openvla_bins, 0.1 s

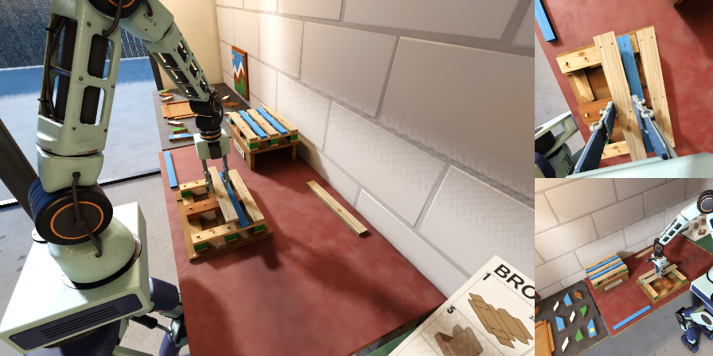R -164 21 862, 1 81 59, 92 -23 30, 35. Base. Camera 630, -1 -81 -59

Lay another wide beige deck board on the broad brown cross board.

126 132 129 128 128 128 0 128 128 128
